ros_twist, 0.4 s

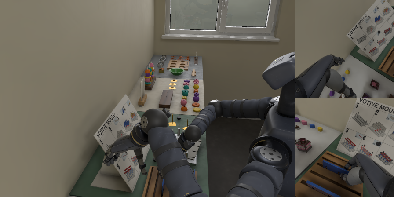R 451 141 41, -10 33 -94, 93 37 3, 0, tips 15 38 124, 16 55 125, 6 44 69, -10 41 61, -21 40 56. L 450 400 277, 0 0 -100, -100 0 0, 96, tips 15 12 123, 21 -106 124, 4 -106 125, -13 -107 122, -28 -104 102. Base. Camera 42 937 813, 48 -78 -41, -85 -52 -1

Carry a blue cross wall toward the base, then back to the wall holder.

right_twist: {linear: {x: -0.001, y: 0.000, z: -0.005}, angular: {x: 0.00, y: 0.00, z: 0.00}}
right_gripper: {position: 0.000}
right_thumb: {thumb_x: 0.000, thumb_y: -0.003, thumb_z: 0.002}
right_index: {index_x: -0.002, index_y: 0.005, index_z: 0.002}
right_middle: {middle_x: 0.000, middle_y: 0.000, middle_z: 0.000}
right_ring: {ring_x: 0.000, ring_y: 0.000, ring_z: 0.000}
right_little: {little_x: 0.000, little_y: 0.000, little_z: 0.000}
left_twist: {linear: {x: 0.000, y: 0.000, z: 0.000}, angular: {x: 0.00, y: 0.00, z: 0.00}}
left_gripper: {position: 0.096}
left_thumb: {thumb_x: 0.000, thumb_y: 0.000, thumb_z: 0.000}
left_index: {index_x: 0.000, index_y: 0.000, index_z: 0.000}
left_middle: {middle_x: 0.000, middle_y: 0.000, middle_z: 0.000}
left_ring: {ring_x: 0.000, ring_y: 0.000, ring_z: 0.000}
left_little: {little_x: 0.000, little_y: 0.000, little_z: 0.000}
cmd_vel: {linear: {x: 0.000, y: 0.000}, angular: {z: 0.000}}
